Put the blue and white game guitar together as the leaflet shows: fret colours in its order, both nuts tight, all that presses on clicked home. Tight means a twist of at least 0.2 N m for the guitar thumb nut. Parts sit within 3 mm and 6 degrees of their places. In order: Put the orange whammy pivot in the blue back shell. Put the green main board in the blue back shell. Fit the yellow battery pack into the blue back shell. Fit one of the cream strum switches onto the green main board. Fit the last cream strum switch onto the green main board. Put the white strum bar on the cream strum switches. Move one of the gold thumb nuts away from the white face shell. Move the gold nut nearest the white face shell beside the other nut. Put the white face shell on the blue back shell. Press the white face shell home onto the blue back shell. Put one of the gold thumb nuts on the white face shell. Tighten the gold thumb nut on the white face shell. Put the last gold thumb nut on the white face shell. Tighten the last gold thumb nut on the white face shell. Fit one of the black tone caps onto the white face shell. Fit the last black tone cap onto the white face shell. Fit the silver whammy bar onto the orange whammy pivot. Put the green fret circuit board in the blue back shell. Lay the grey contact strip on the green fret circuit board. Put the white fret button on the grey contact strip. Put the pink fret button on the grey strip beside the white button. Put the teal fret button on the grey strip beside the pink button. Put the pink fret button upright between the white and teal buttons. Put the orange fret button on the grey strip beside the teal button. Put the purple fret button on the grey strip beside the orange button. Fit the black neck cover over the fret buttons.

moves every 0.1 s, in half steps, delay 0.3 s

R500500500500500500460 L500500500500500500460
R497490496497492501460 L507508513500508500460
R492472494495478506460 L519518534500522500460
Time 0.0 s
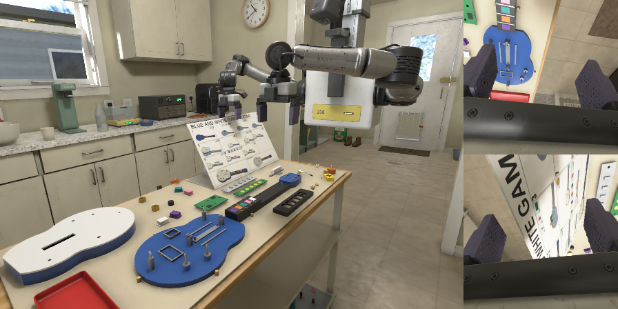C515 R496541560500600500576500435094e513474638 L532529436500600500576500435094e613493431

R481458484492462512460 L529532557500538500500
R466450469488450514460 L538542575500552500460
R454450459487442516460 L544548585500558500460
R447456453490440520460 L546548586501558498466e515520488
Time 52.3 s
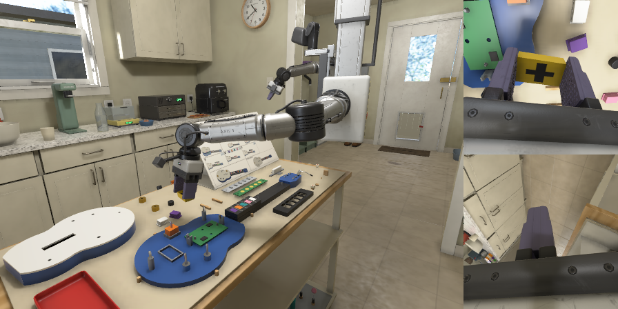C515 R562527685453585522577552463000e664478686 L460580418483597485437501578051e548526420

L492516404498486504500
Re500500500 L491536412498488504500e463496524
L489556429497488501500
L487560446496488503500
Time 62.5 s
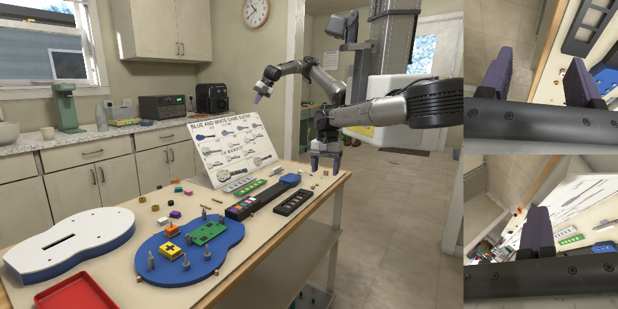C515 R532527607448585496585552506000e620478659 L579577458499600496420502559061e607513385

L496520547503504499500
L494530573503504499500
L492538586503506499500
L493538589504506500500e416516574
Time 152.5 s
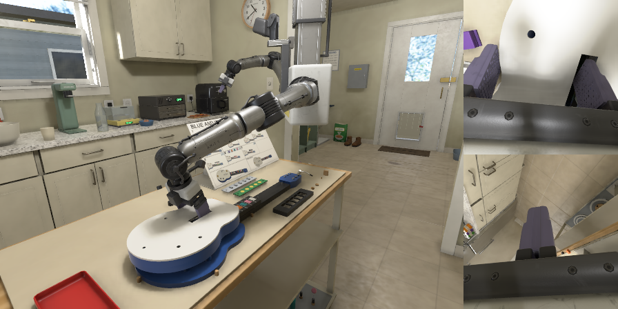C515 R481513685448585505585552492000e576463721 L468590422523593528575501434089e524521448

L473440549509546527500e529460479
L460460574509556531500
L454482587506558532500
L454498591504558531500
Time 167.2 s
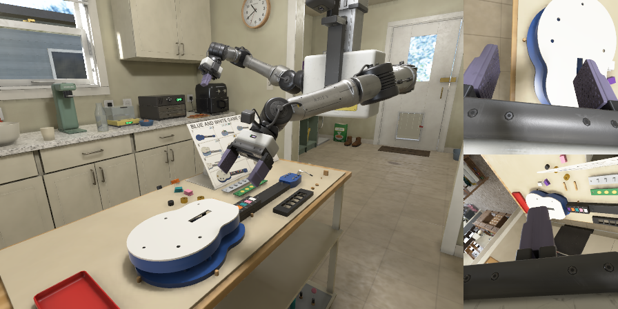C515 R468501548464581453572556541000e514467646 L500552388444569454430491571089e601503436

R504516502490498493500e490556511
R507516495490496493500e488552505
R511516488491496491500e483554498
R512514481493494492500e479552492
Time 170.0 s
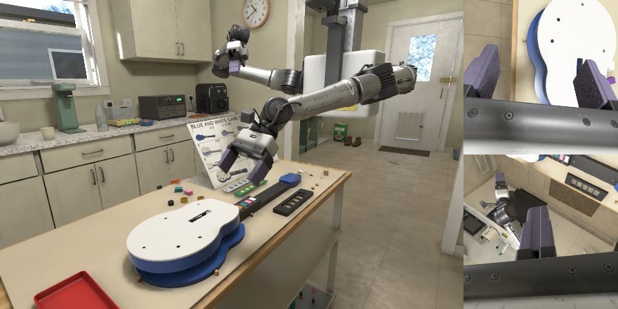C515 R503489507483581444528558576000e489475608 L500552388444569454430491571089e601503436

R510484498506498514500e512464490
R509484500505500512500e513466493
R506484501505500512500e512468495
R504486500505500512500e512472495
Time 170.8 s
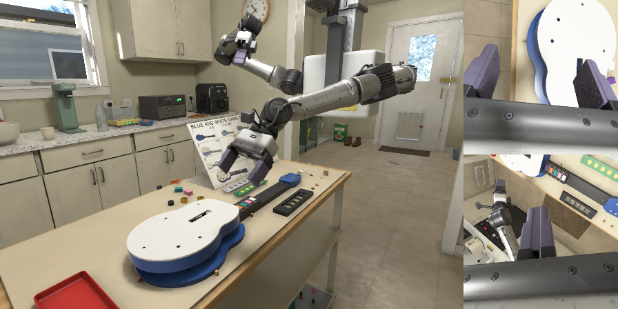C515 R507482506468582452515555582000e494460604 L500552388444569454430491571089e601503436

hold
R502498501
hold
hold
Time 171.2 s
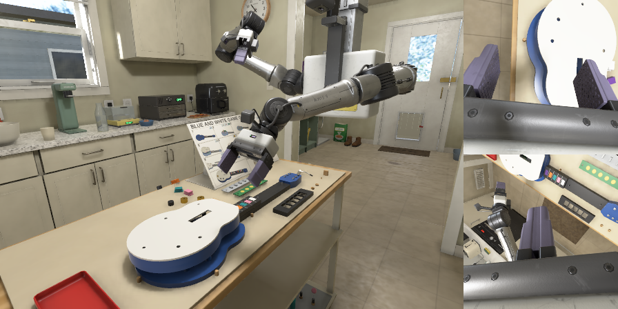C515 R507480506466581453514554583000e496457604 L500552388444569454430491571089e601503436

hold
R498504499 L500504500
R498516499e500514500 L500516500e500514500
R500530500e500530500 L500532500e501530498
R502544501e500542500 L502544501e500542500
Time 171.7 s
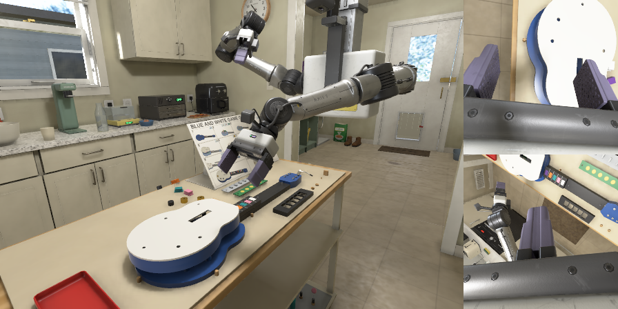C515 R507481506466581453514554583000e496457604 L500552388444569454430491571089e601503436

R502554501e498546499 L500552500e500548500
R500548500e498544499 L500548500e500546500
R500540500e500540500 L500540500e500540500
R500538500e500540500 L500536500e500538500
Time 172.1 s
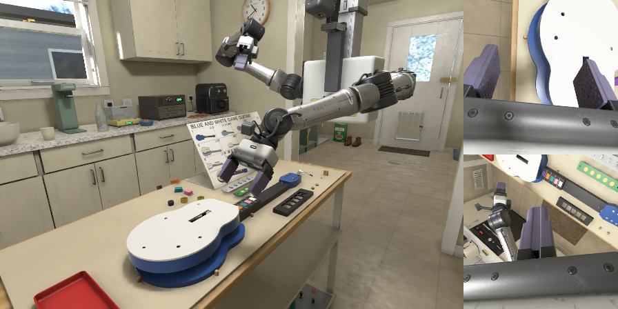C515 R507491506466581453514554583000e495465604 L500563388444569454430491571089e601512436

R500540500e500540500 L500538500e500540500
R500538500e500538500 L500538500e500540500
R500538500e500538500 L500538500e500538500
R500530500e503534499 L500532500e501532498
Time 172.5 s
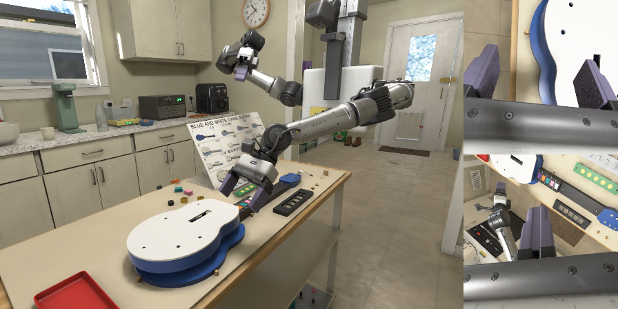C515 R507499506466581453514554583000e495474604 L500570388444569454430491571089e601521436

R500516500e503524499 L500518500e501522498
R500504500
hold
hold
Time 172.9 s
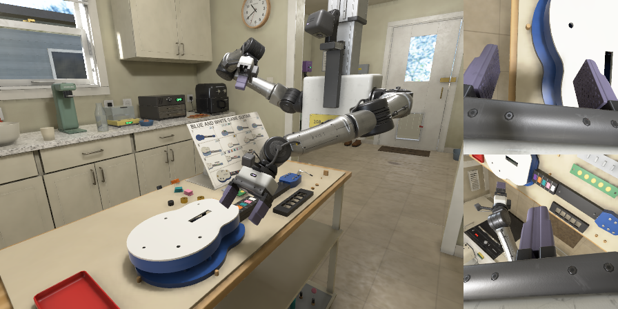C515 R507505506466581453514554583000e496481604 L500577388444569454430491571089e601528436

hold
hold
B500500495
B500500487
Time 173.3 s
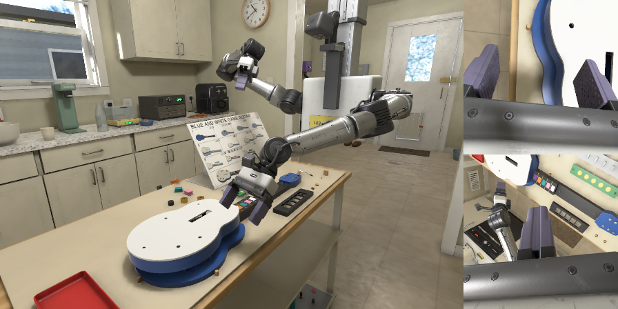C515 R507505506466581453514554583000e496481604 L500577388444569454430491571089e602528436

B500500484
L499500502 B500500490
R500500500
hold
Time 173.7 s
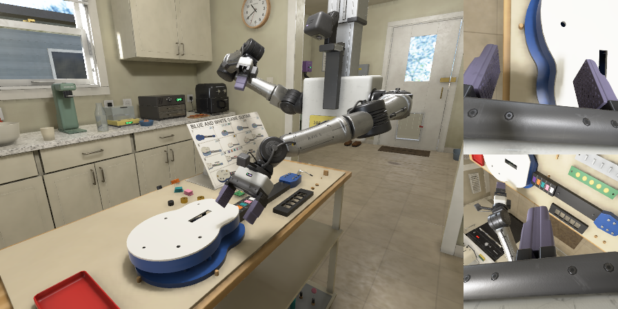C515 R506505510464581454516554582000e497481608 L495577392443569456432491573089e598528436

hold
hold
hold
hold
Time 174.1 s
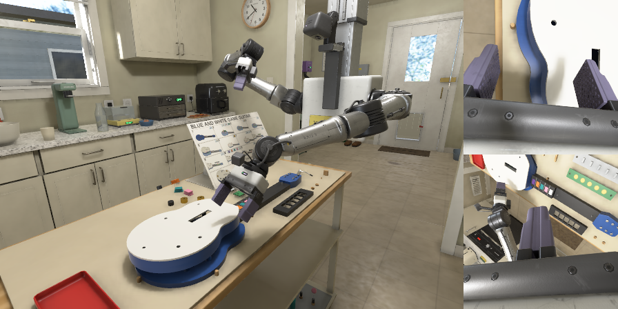C515 R506505511464581454517554582000e497481609 L495577392443569456433491573089e598528436

hold
R493516483501494503500 L500504500500500500460
R486536461504488506500 L501506498500498500460
R480554443504482511500 L504510497499498497460
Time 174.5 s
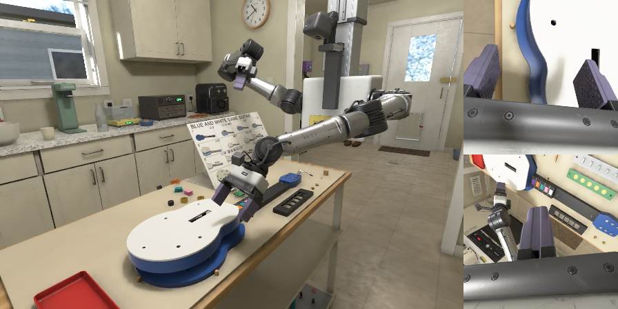C515 R506505511464581454517554582000e497481609 L494577392443569456433491573089e597528436

R474564431503478513500 L504512496499498497500
R472568427504476513500e484514443 L504516496499498497500
R471568425504476513500e486514439 L504518496497496496460
R471568425504478515500e487520437 L504522496497496496460
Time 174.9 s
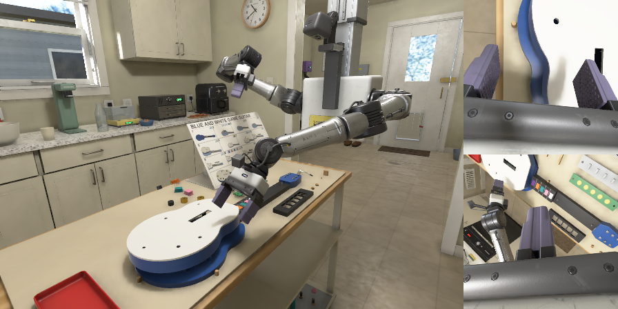C515 R501516499464580451502553585000e494484600 L495579392444570455432492573079e597529437

R473570426504478515500e488524436 L504526496499498497460
R473570426504476515500e490526435 L506526496498500499460
R471570425504476515500 L504524497500500500460
R467570427504476515500 L503524499500500500466
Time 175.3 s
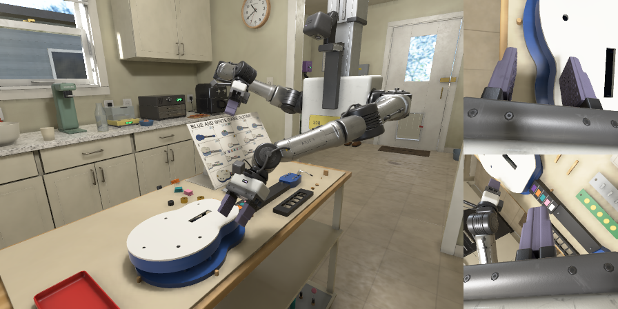C515 R495531483465578448482548586000e491488586 L496583391447570453430494571043e596532438

R463570432503478517500 L500520500
R456570435503478517500 L500518500
R453570438504478515500e501536445 L497514501
R447568442503478517500 L496510504
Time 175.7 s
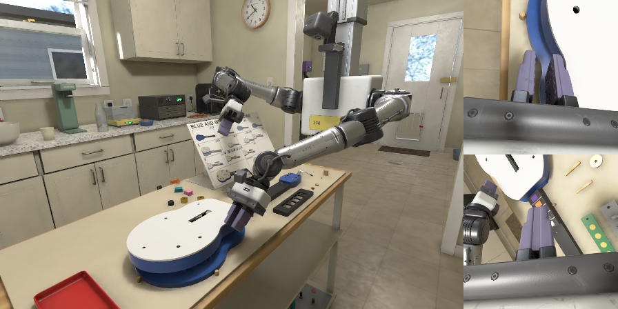C515 R488546467465576445462542582000e490496572 L497588391447570453430495571007e596535439

R443568444504478518500 L495508506
R439570447504478518500 L496506504
R439570449503478517500 L495506502
R439568449503478517500 L494504504
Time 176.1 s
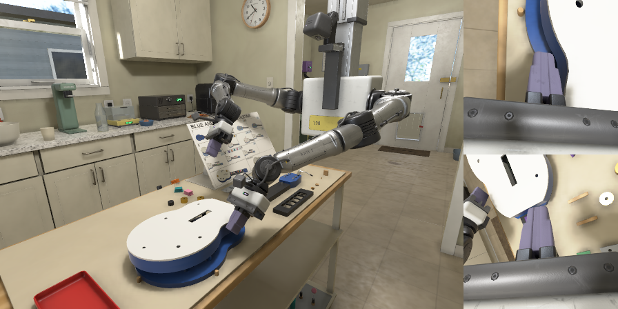C515 R475563453466574442442532575000e490504559 L496591392447570453430495571000e595537440

R439568449504478518500 L496504504
R437568448503480520500 L496502503
R439566449502482519500 L499502502
R447560453501486512500 L498504504
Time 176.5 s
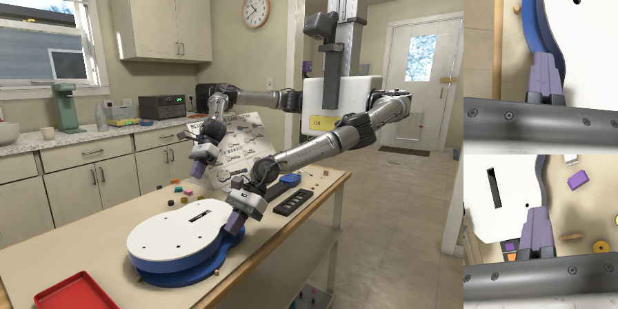C515 R461579441467571438426521564000e493517547 L495592392447570453430495571000e593538442

R458554459501492507500
R479542467 L496502503
R499530475 L497502501
R506518483
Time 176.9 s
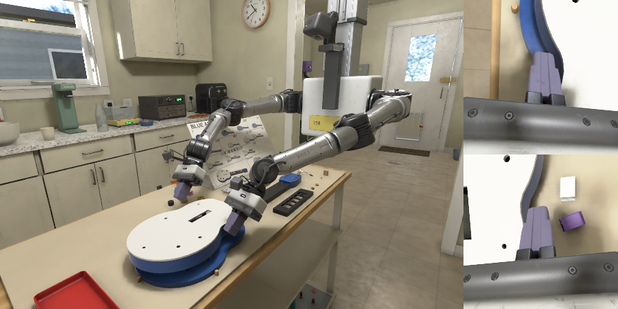C515 R452590433467570436420515558000e501535533 L494593393447570453430495571000e593539443

R507512490
R505504494 L499502502
hold
hold
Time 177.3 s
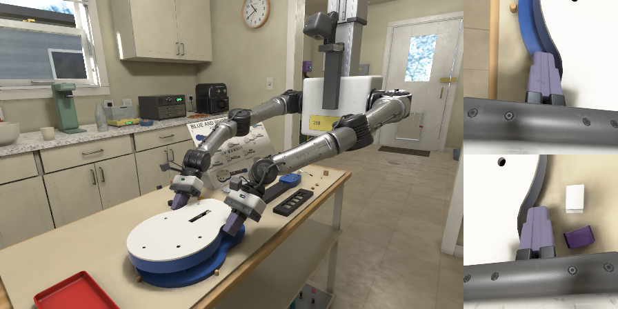C515 R453595428467569436420514558000e507541527 L494593393447570453430495571000e592539443

hold
hold
hold
L499500502
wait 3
R503500499 L498498499
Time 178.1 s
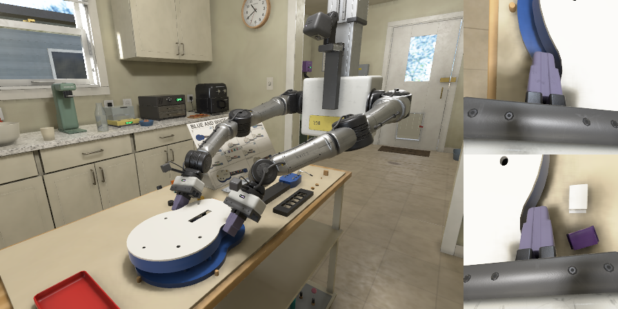C515 R453595428467569436420515558000e507541526 L494593393447570453430495571000e592539444

R506500496 L494500504
R508500493 L491502509
R509500491 L490500511
R514500489 L487500512
R518500487 L486502515
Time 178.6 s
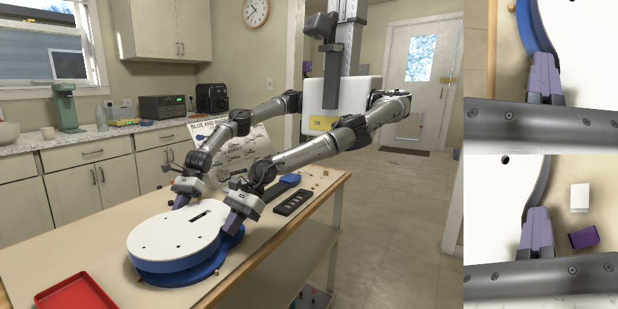C515 R454595428466569436420514558000e507541526 L493593394447570452430495571000e591540445

R519500485 L484502519
R522500482 L483502520
R525500481 L482502522502504501500
R527500482 L483502525
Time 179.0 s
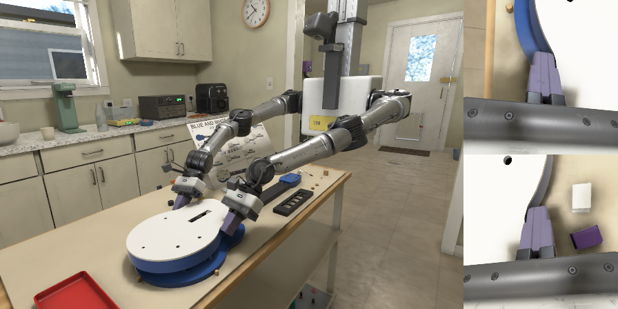C515 R454595427465569437421514559000e508541526 L492593394448570451429495570000e589541447

R528498480500494500500 L482500527
R528494480499494502500 L482502527504506504500
R531488480500494504500 L482502527505506507500
R531486478500494504500 L483502525504506509500
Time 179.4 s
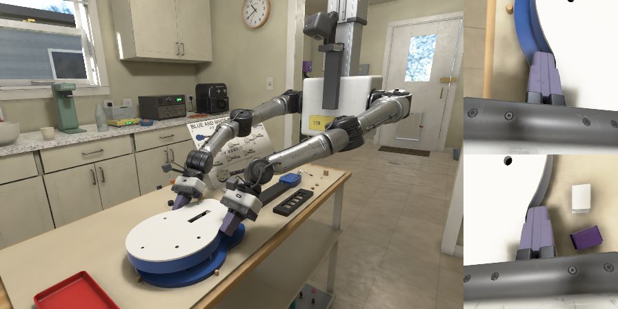C515 R454595427464569437421513560000e508541525 L492593393448570451428496569000e588541448

R532490476499494502500 L485498521
R537496472 L490496520
R542498470 L494496517
R543498468 L495496513
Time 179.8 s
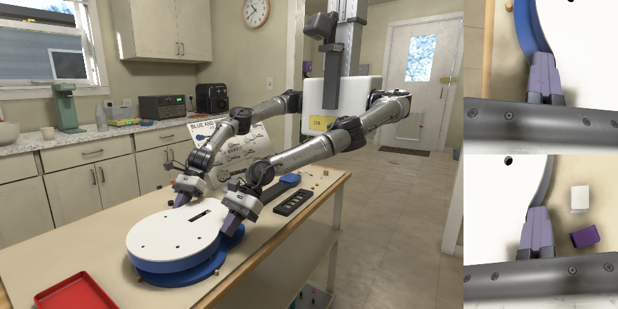C515 R454593427462569439421509560000e507538526 L492594393446569452428492569000e590541446

R542498470 L495496515
hold
hold
R526496480498494499500
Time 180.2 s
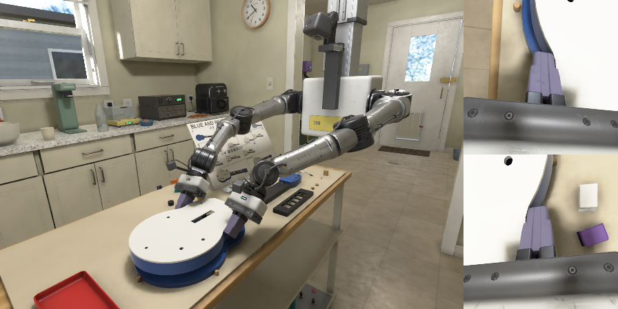C515 R457593425462569439421509560000e508538524 L495594391446569452428492569000e594539441

hold
R527496478 L481498524
hold
L478498525
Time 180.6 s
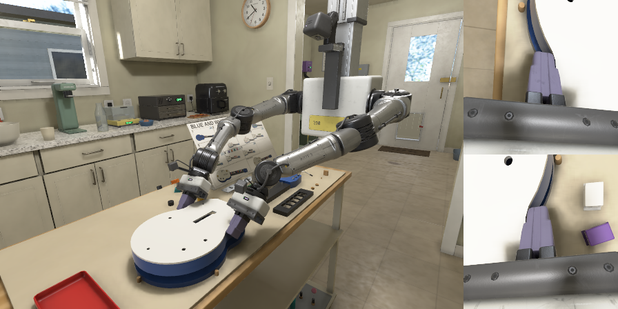C515 R458593425461569439420508560000e508538524 L496594391446569452428492569000e594539441

hold
R526498480496494498500
L482498527502504505500
R529500479 L482500527
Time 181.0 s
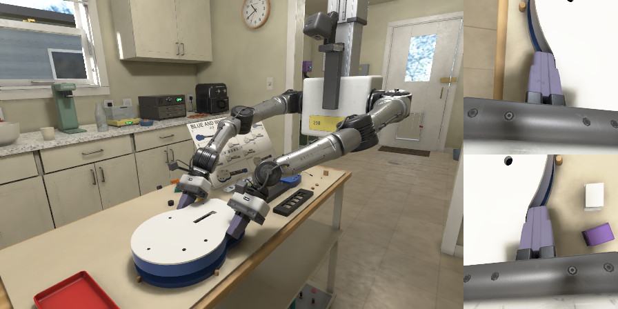C515 R458593425461569439420508560000e509538524 L496594391446569452428492569000e594539441

R528504480 L480502526
R528506480 L478504525
R528508480 L478506525
R526510480 L478506525
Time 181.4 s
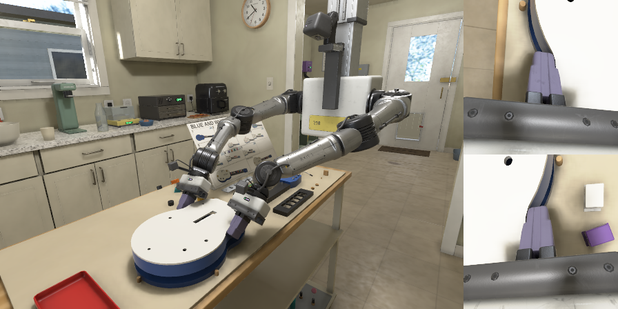C515 R458593425461569439420508560000e508538524 L496594391446569452428492569000e595539441

R526510480 L478506525
R526510480 L478506525
R529510479 L478508525
R529510479 L478508525
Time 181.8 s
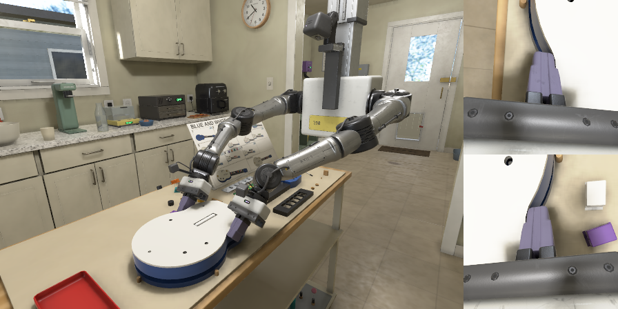C515 R458596425462569439420508560000e509540524 L496597391446569452428492569000e594541442

R528508480 L478506527
R526506480 L478504527
hold
R529500479
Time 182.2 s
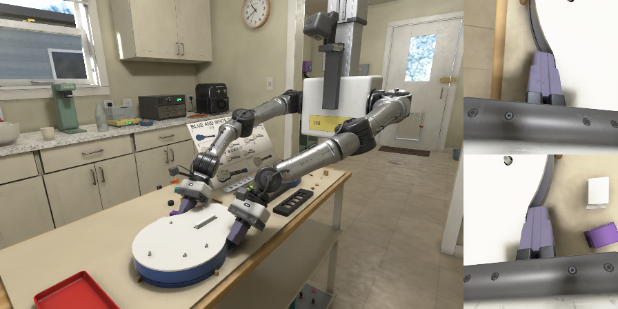C515 R458598425461569439420508560000e510542523 L496599391446569452428492569000e594542442

hold
hold
R527498482 L483504525
R520498488 L488502519502506501500
R516500490497494496500 L492504516
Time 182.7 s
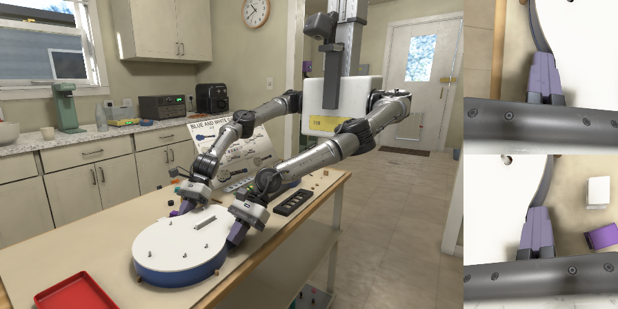C515 R458599425461569439420508560000e511542523 L496599391446569452428492569000e594543442

R513502493 L495504513
R510502494 L496504512
L496504512
R510500494
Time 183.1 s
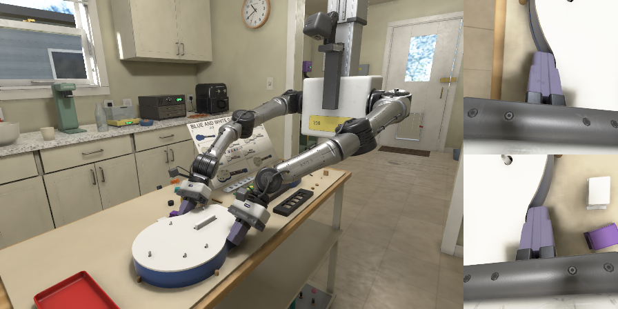C515 R458599425463569438420510559000e510543523 L496599391445569452429491569000e595542441

hold
hold
R494488508 L513492497500504500540
R479470523 L532480485503502499540
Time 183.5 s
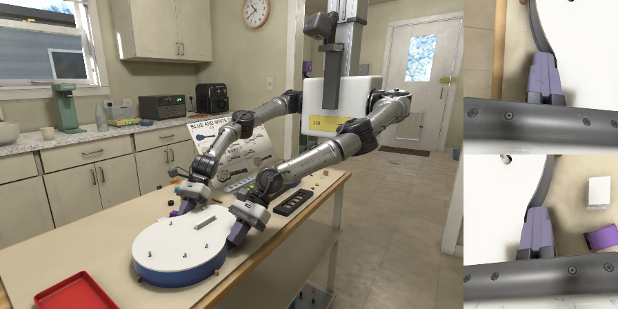C515 R458599425463569438419510558000e510543523 L497599391445568452429491570000e595542441

R467442530 L551472470513488505540
R472420528503500499500 L557474471527476509540
R491414540505500498500e452422554 L557484480537464512540
R508420555507500499500 L556490486545454514536
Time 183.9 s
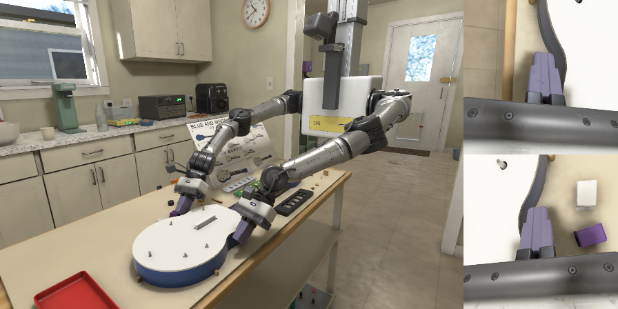C515 R453590430464569437419510558000e504538529 L504595387446570454425485565004e602538433

R516432575509500500500 L551494492545450514500
R522442585508500497500 L551494492543448513500e537488476
R524450590508502497500 L551492492543446513500e536486478
R524452590508502497500 L552492490542446510500
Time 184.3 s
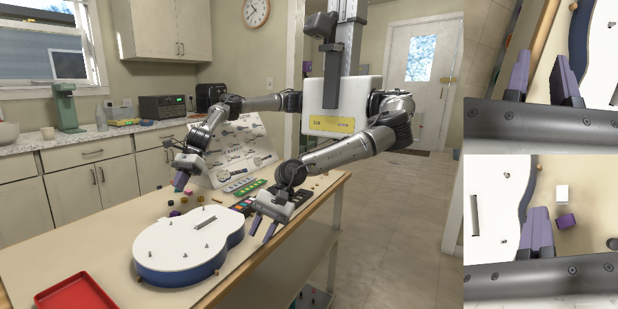C515 R454574440464572440419508558000e494521544 L515592385452578460413464533035e613535425

R524454590508500497500e481450587 L550492490538444508500
R522454590508500497500e488452586 L551494492537442507500
R521452591510502498500 L551494492538442506500
R524452590510502498500 L551492492536442505500
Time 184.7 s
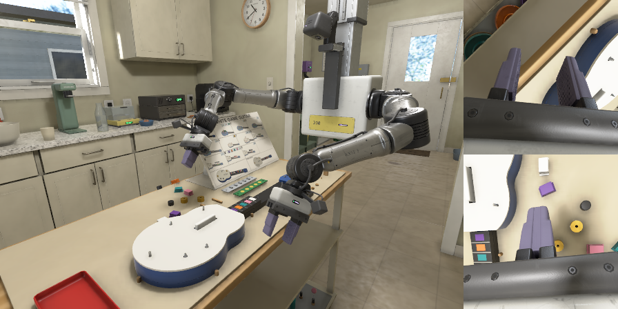C515 R460562462464575445420505559000e488508564 L527590382462587468415454476044e620533421

R524452590508500497500 L552492490532440503500
R524454590508500497500 L551492492531438500500e521488490
R523454592508502497500 L551494492530436499500e524490492
R522454590509502500500 L552492490528436498500e522492491
